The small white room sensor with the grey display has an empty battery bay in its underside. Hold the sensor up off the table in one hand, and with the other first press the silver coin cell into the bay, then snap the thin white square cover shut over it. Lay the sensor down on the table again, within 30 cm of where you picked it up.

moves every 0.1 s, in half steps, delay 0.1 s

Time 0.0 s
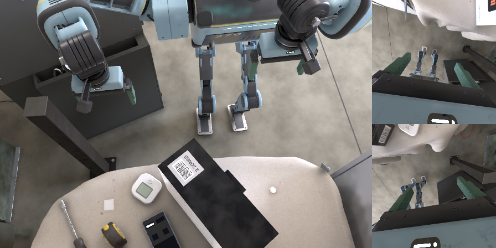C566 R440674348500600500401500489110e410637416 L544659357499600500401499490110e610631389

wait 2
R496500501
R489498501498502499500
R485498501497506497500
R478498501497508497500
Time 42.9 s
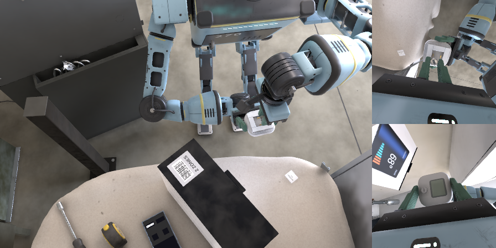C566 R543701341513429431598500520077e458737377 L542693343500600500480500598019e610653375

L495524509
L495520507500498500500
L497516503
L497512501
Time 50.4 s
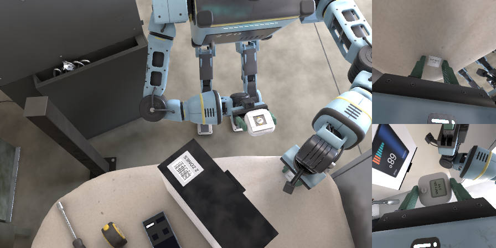C566 R543701341513429431598500520077e458737377 L567729310500600500440500580041e615675371

L500516500
L500516500500500500490
R501500498 L500516500500500500490
L500516500501500498490
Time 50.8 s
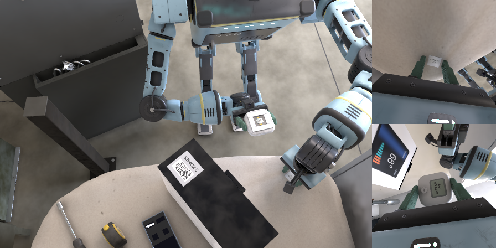C566 R543701341513429431598500520077e458737377 L567729310499600500441500580036e615675371

hold
hold
L503516499500500500500
hold
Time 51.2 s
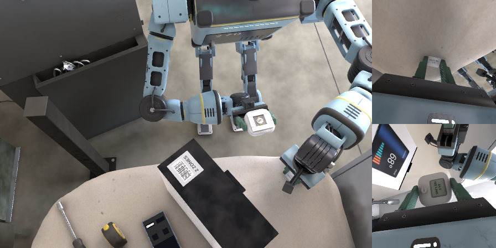C566 R543701341513429431598500520077e458737377 L566729310500600500441500580030e615675371

hold
hold
hold
hold
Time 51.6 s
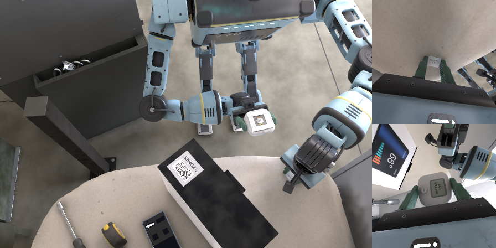C566 R543701341513429431598500520077e458737377 L566729310499600500441500580030e615675371

L501498498
L499488502
L493464508500504500500
L486440521500510500500
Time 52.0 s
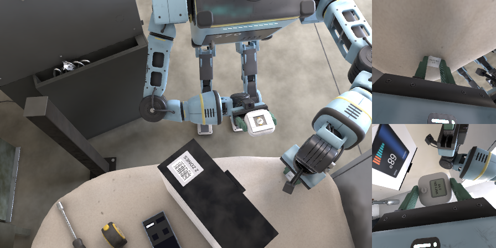C566 R543701340513429431598500520077e458737377 L566728310500600500441500580030e615674371

L476422532500514500500
L469416542500518500500e497452508
L462414548500522500500e496448511
L461418552501522498500
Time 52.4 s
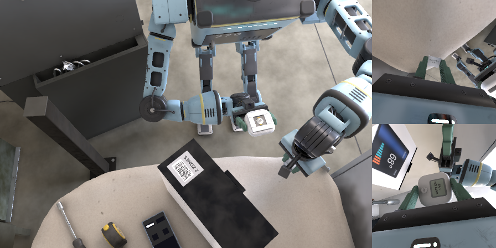C566 R543701341513429431598500520077e458737377 L562713317500600500449500586030e615666372

L457428557501522498500
L452444564502522501500
L447462568502522501500
L446478570500522500500e486482504
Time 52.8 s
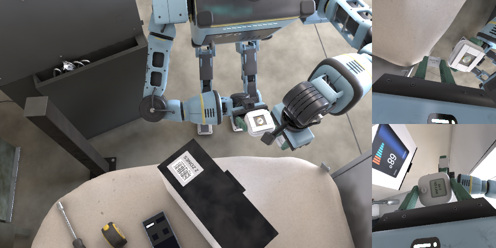C566 R543701341513429431598500520077e458737377 L551696331500600500466500594030e613657374

L454496560500518500500e489486502
L465506545502512501500
L480512527502506501500
L492512512500504500500
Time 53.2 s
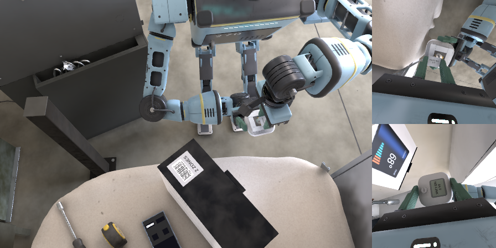C566 R543701341513429431598500520077e458737377 L542695343500600500478500597030e611655375

L497508503
hold
hold
hold
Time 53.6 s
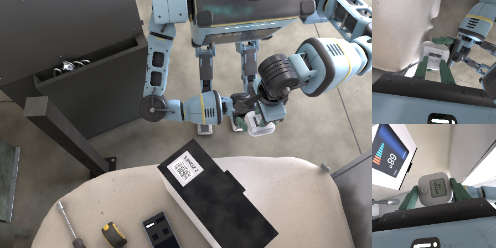C566 R543701341513429431598500520077e458737377 L541697344500600500479500598030e611656374

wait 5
L500504500
L500508500
L498510499
L498510499
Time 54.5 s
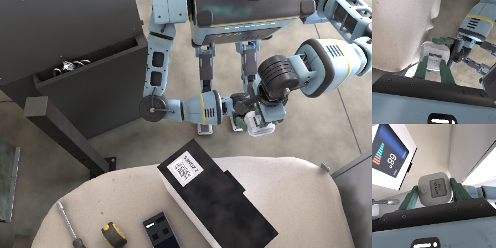C566 R543701341513429431598500520077e458737377 L541698344500600500479500598030e611656374

hold
L500504500
hold
L500502500500500500510
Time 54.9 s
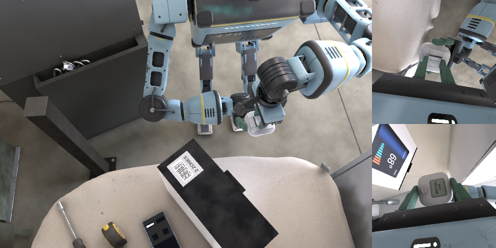C566 R543701341513429431598500519077e458737377 L541699344500600500479500598030e611657374

L500500500500500500505
hold
hold
hold
L502496501
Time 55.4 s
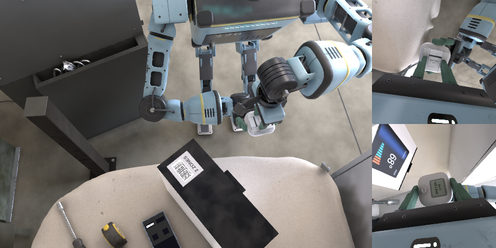C566 R543701341514429431598500520077e458737377 L541699344500600500479500598035e611657374

L504492501
hold
hold
L500500500
